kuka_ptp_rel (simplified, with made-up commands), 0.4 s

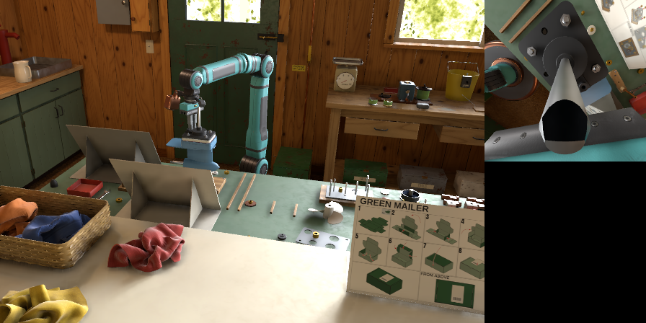R joints 24 -7 100 0 88 91, 537 -209 284, 0 0 -100, 91 -41 0, 12. Base. Camera 2325 428 967, -89 -20 -41, -22 97 2

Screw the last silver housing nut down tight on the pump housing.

PTP_REL {A1 -0.16, A2 -0.20, A3 0.21, A4 -0.06, A5 -0.04, A6 47.17}
GRIP(6.5)
